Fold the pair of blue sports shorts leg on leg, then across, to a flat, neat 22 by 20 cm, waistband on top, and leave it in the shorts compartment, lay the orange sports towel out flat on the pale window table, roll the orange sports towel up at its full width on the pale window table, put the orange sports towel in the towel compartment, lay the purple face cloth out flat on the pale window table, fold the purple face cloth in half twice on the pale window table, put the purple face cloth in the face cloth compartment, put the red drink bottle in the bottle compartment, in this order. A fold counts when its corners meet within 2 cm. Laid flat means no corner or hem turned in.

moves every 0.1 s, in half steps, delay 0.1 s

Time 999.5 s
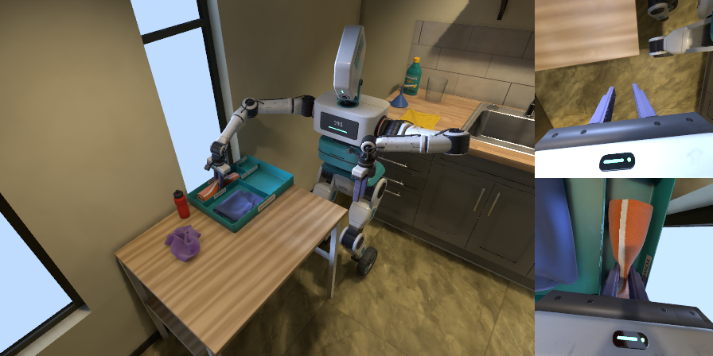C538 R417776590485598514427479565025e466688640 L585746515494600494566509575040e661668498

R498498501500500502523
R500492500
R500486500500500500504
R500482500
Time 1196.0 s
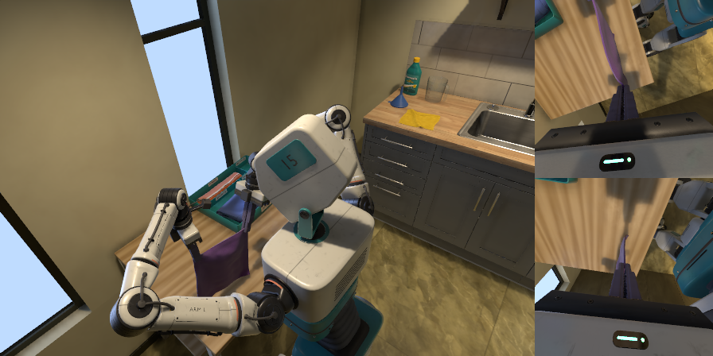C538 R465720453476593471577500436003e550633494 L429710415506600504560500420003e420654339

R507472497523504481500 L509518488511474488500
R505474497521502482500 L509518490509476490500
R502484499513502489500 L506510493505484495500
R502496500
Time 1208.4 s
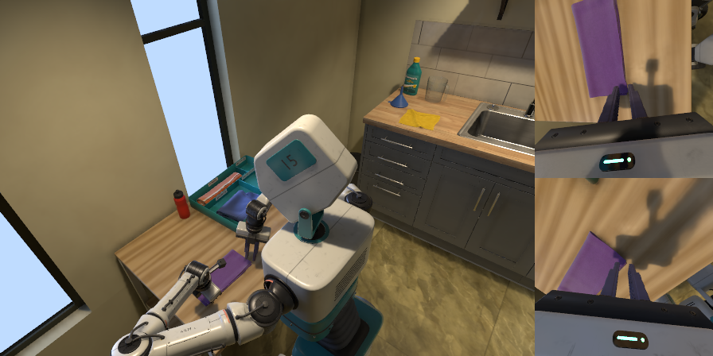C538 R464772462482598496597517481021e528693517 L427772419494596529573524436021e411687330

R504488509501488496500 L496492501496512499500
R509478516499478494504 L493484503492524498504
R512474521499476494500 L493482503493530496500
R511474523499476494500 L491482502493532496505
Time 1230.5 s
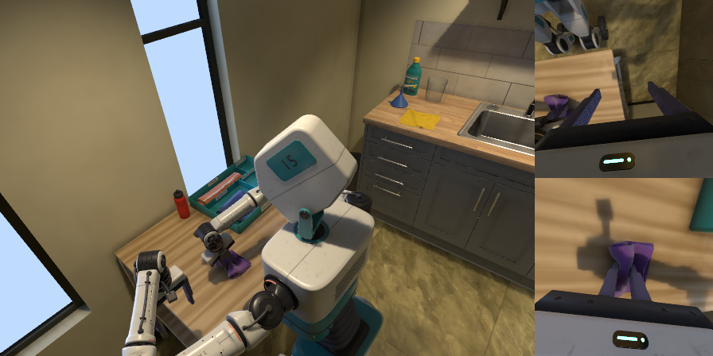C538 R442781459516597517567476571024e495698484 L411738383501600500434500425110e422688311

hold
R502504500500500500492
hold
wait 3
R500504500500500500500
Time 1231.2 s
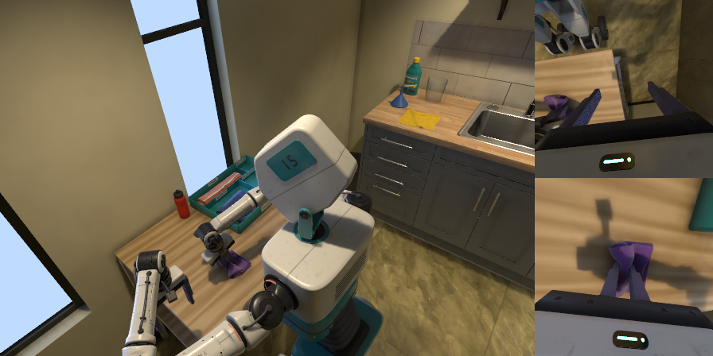C538 R442781460516597518567476570021e495698484 L411738383501600500434500425110e422688311

hold
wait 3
R500488498495500503500
R503474497493500504500
R502468499492500506500
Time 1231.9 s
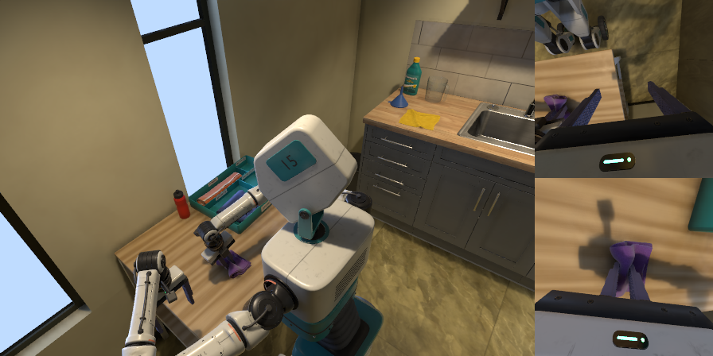C538 R442779459515598516567478571021e495697485 L411738383501600500434500425110e422688311

R502468500492500506500
R503468503492500506500
R503468503492500506500
R503468505492500506500
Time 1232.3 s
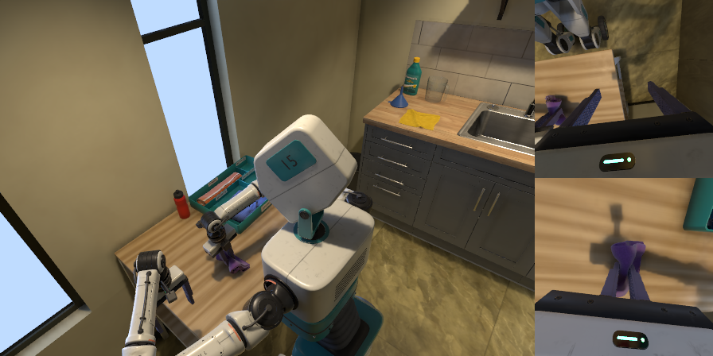C538 R443772460509599510568486572021e499693491 L411738383501600500434500425110e422688311

R505468505492500506500
R506468508492500506500
R506470508492500506500
R506470508490500506500
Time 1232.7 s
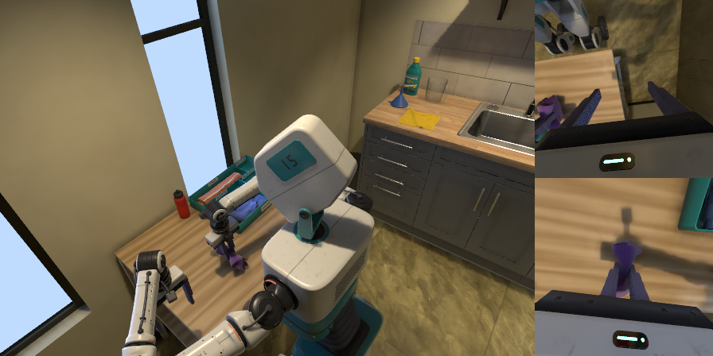C538 R444765461504600505569494572020e504690497 L411738383501600500434500425110e422688311

R506470508492500506500
R505482505
hold
R500500500498500500500
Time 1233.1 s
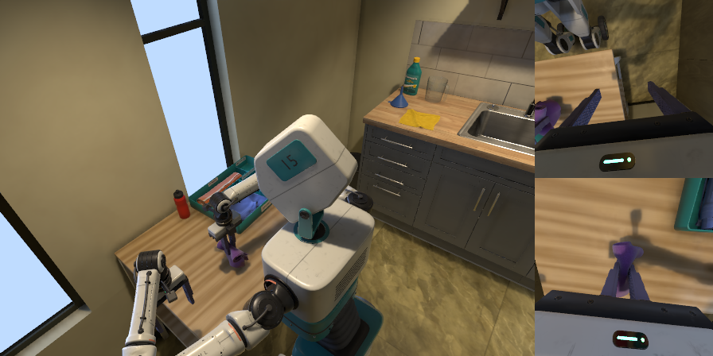C538 R445760462500600500569500573020e508687502 L411738383501600500434500425110e422688311

hold
hold
hold
hold
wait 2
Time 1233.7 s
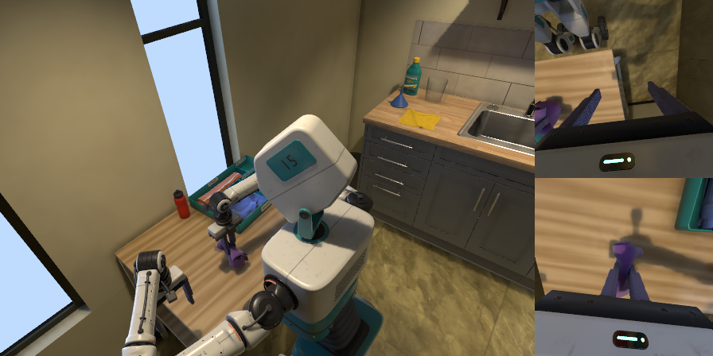C538 R445760462500600500569500573020e509688503 L411738383501600500434500425110e422688311

R523492526500510500500
R544484549500520502500
R552480559500522502500
R552482559500522500500
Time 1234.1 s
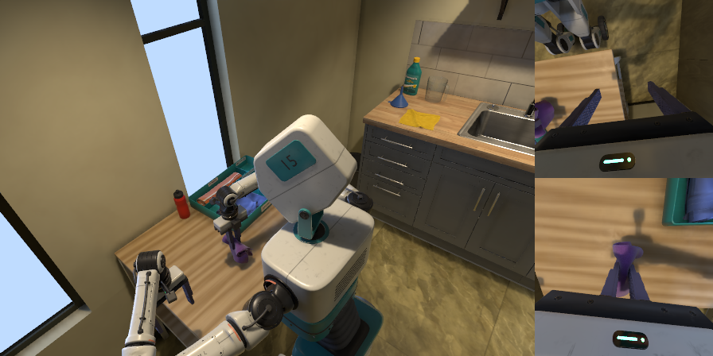C538 R452758469499600499575501566020e514687508 L411738383501600500434500425110e422688311

R550484559500524500500
R550486559500524500500
R550486559498522500500
R548488560498522500500
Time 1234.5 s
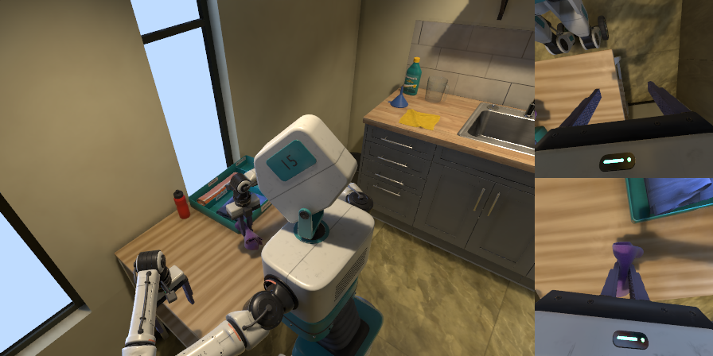C538 R463754483498600500586502551020e529685517 L411738383501600500434500425110e422688311

R548492560500524500500
R548494560500524500500
R548496560500524500500e568498518
R547498562500524500500e565496513
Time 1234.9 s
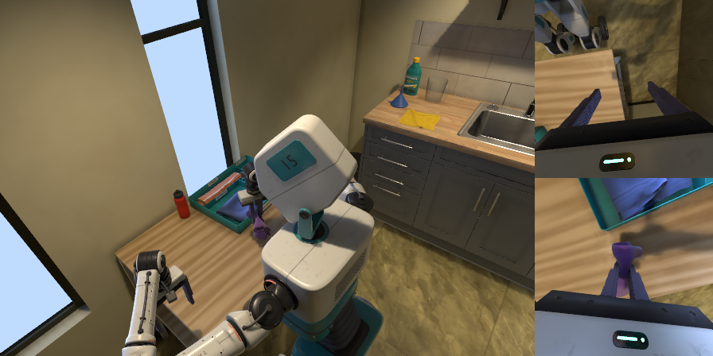C538 R474752496497600499594504535020e544685523 L411738383501600500434500425110e422688311

R547500562500524500500
R547500562500526500500
R547500564500528500500
R548502567500528500500
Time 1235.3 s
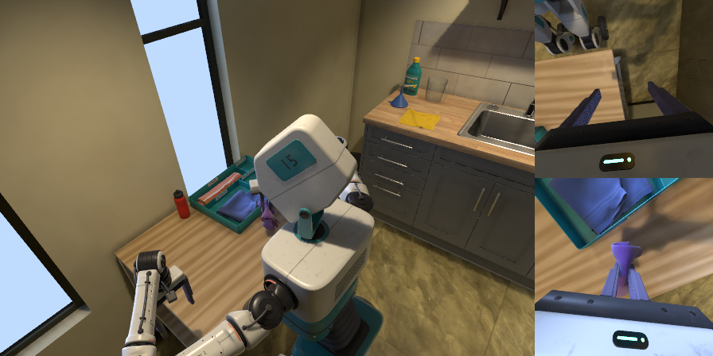C538 R484752510496600499599504516020e559685525 L411738383501600500434500425110e422688311

R548502567502526500500
R546502566502526500500
R544502566500528500500
R542502565500528500500
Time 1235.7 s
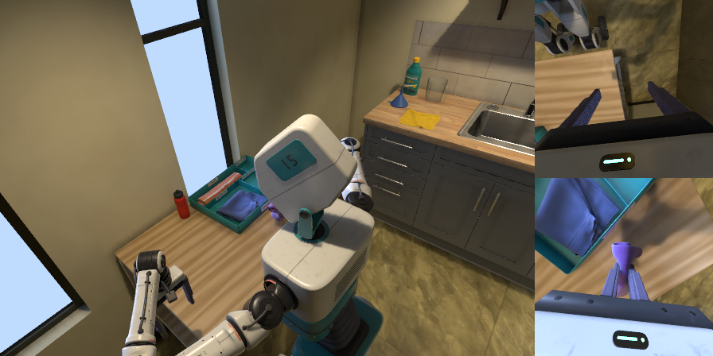C538 R495752525495600501600505495019e572687525 L411738383501600500434500425110e422688311

R540502565500526500500
R538502566500526500500
R536502566502528500500e522496495
R534504565502528500500
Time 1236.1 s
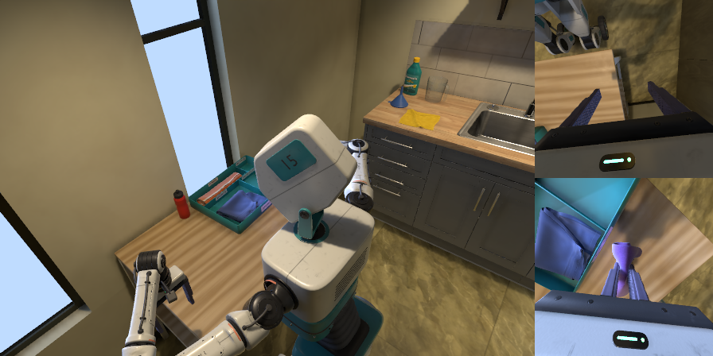C538 R504753539495600501597505475019e580689524 L411738383501600500434500425110e422688311

R532506567502526500500
R528512566500526498500
R526518566500528498500
R523522567502528500500
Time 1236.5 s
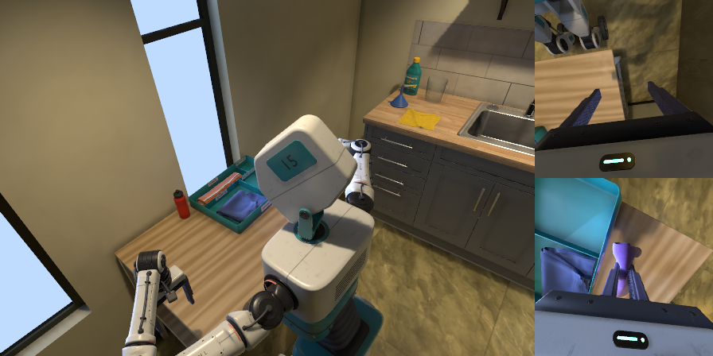C538 R510755554496600502589504455019e583689523 L411738383501600500434500425110e422689311

R521522569502526500500
R517522561502524500500
R508514537502516500500
R504506511
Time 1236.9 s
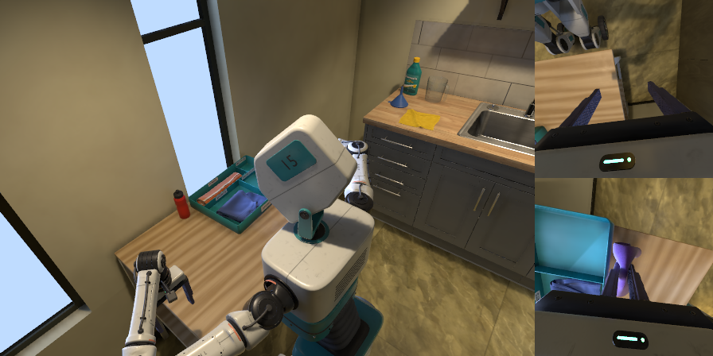C538 R515760568496600503579505439019e580691524 L411738383501600500434500425110e422689311

hold
hold
hold
hold
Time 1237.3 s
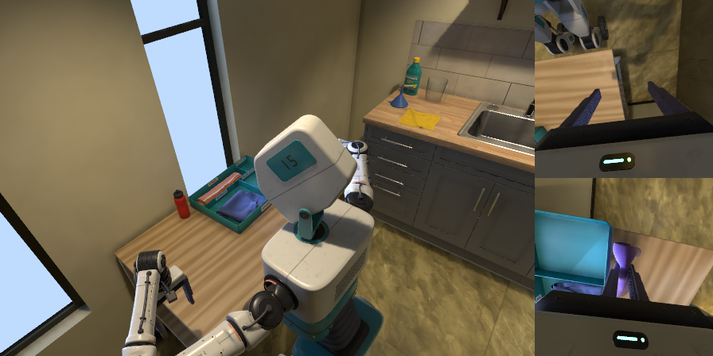C538 R515760568496600504579505438019e580691524 L411738383501600500434500425110e422689311

hold
hold
R488500507
R478500515
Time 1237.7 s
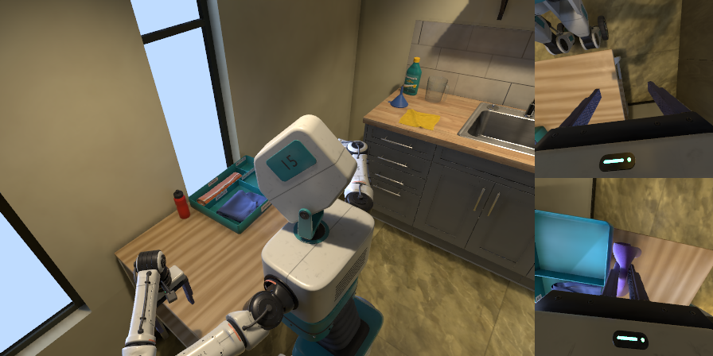C538 R515760568496600504579505438019e580691524 L411738383501600500434500425110e422689311

R475502519
R475502519
R475502519501502502500
R476504517
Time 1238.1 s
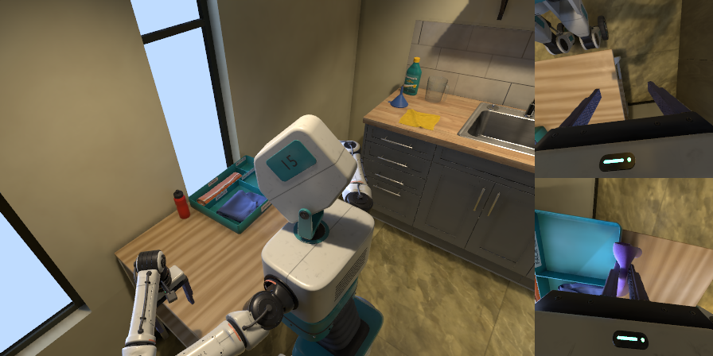C538 R509761573496600503579505438019e573691525 L411738383501600500434500425110e422689311

R478506517
R478506517
R479506518501500502500
R479508518503500503500
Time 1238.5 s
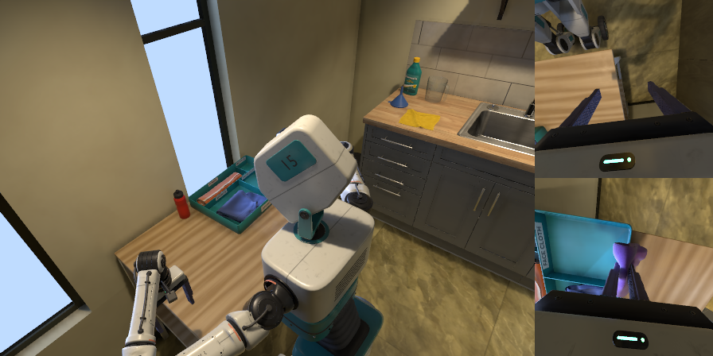C538 R504762576495600504578506438019e566692526 L411738383501600500434500425110e422689311

R479510518505500505500
R478514517505500505500
R480518516505500505500
R480520514505500505500
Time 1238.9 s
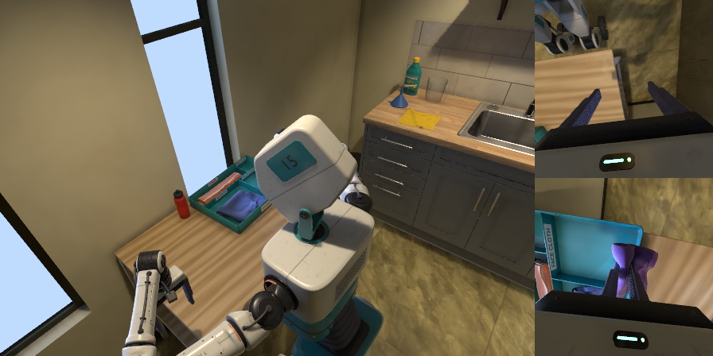C538 R500764580492599506578510438019e561693526 L411738383501600500434500425110e422689311

R485522513505500505500
R487524513506500508500
R485522513506500508500
R485520513504500507500
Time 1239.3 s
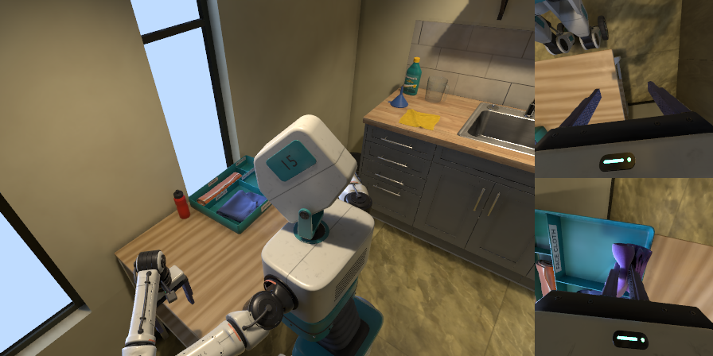C538 R496769583488599510577516439019e560696526 L411738383501600500434500425110e422689311

R480518514506500508500
R480518516506500508500
R480514516506500508500
R478510515506500508500
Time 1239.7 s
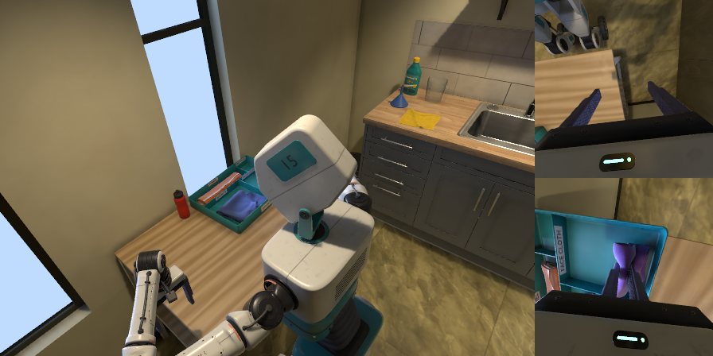C538 R492773586482597514576523440019e558698526 L411738383501600500434500425110e422689311

R478508517506500508500
R478506517505500505500
R475502519505500505500
R478500517505500505500
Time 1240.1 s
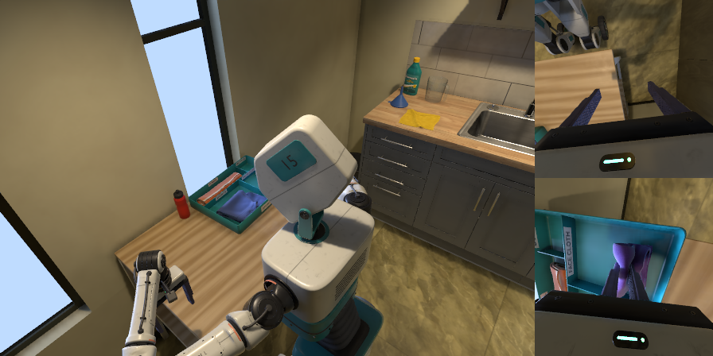C538 R487775590478596518575528441019e555700525 L411738383501600500434500425110e422689311

R487500511
hold
hold
hold
R500502502503500505500
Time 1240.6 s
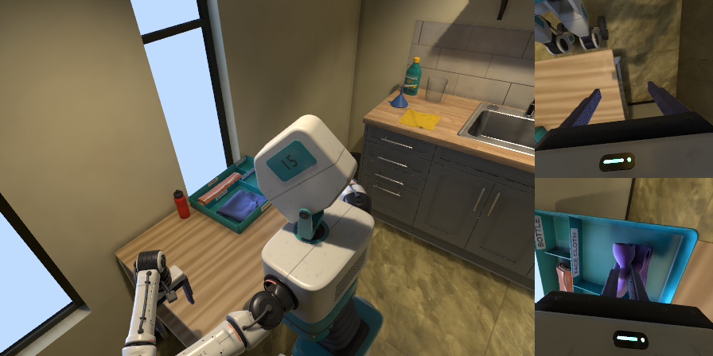C538 R485775592476595519575530441019e552701525 L411738383501600500434500425110e422689311

R500504502506500510500
R500506500506500510500
R500504500506500510500e530496505
R500504500506500510500
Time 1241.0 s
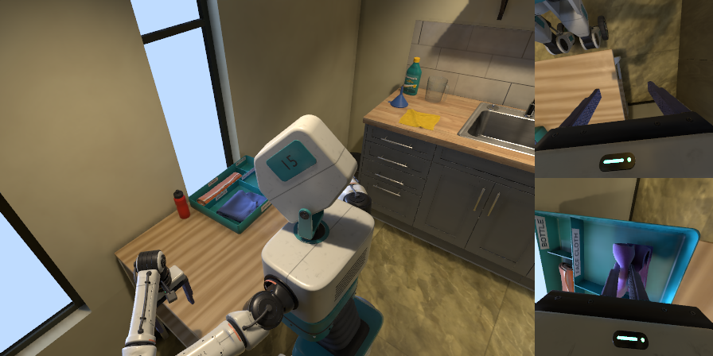C538 R485776592472593522573536442019e557701525 L411738383501600500434500425110e422689311

R500504500506500510500
R500506500506498508500
R500506500506498508500
hold
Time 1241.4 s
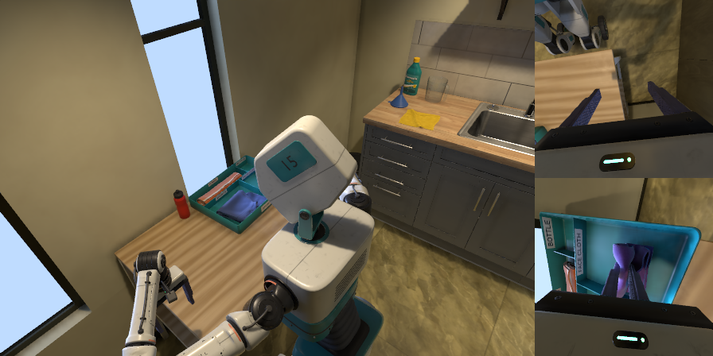C538 R485776592466590527571543444019e563701526 L411738383501600500434500425110e422689311

hold
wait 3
R500504502500500500503
hold
R500504502500500500509
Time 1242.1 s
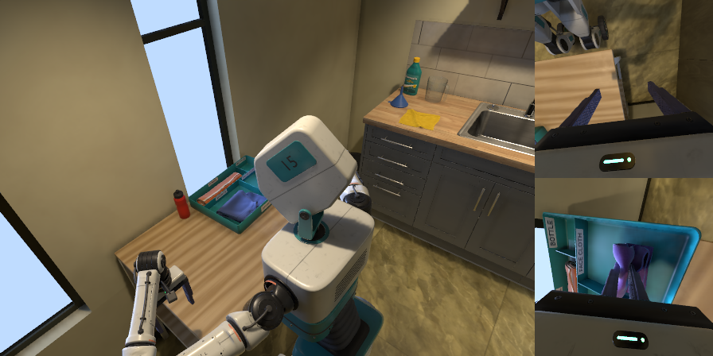C538 R485777592464589528570546445019e565701526 L411738383501600500434500425110e422689311

R498502501
R498502501500500500508
R495502505
R495502505499500498511
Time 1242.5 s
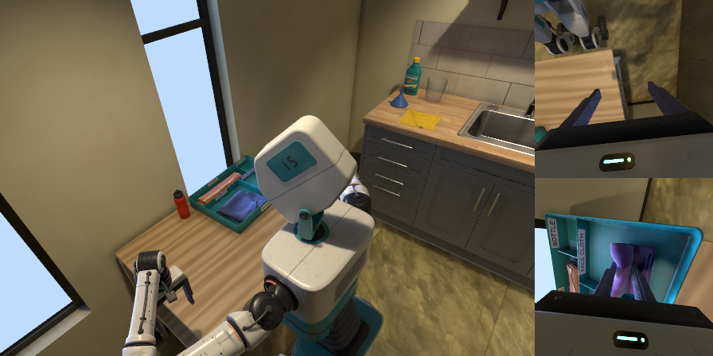C538 R484776593463589528570546445035e565701526 L411738383501600500434500425110e422689311

R492500506
R492502506500500500512
R490500508
R492502506500500500513
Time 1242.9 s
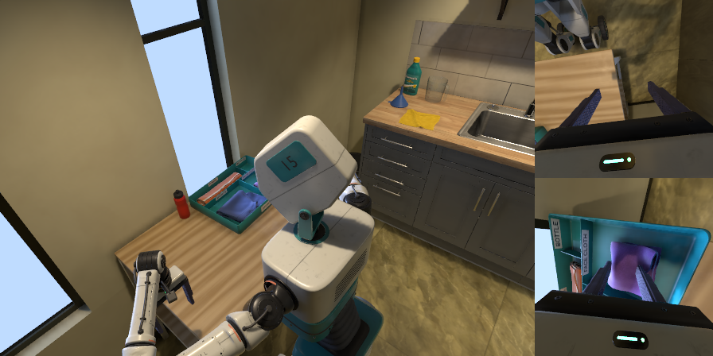C538 R482775594464589528570546445058e562701526 L411738383501600500434500425110e422689311

R490500508
R492502506499500498510
R490500508
R492502506500500500508
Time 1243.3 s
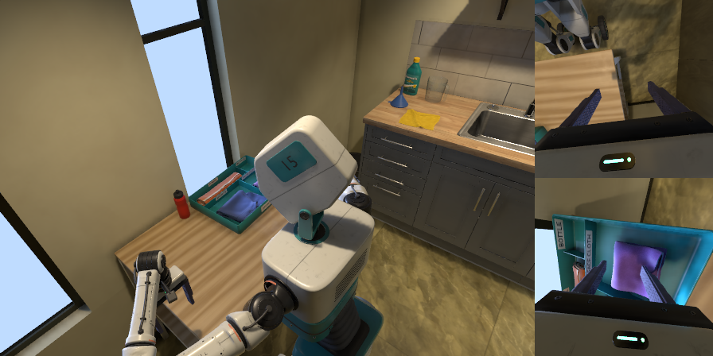C538 R480773595464589528570545445080e559701526 L411738383501600500434500425110e422689311

R492500506
R493502504
R493502504
hold
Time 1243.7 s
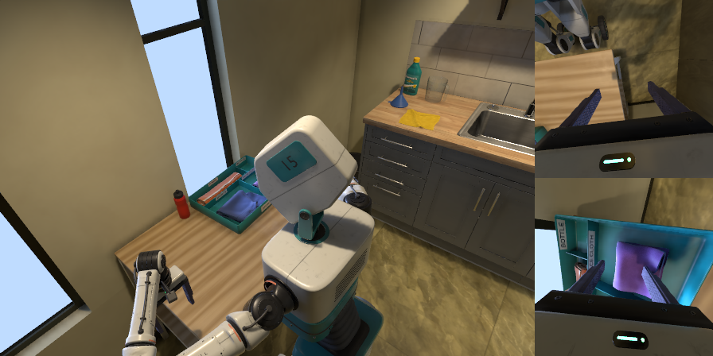C538 R479773596464589528570545445088e556701525 L411738383501600500434500425110e422689311

hold
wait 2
R500482500499500498500
R502464499496500493500
R506460493493500488500
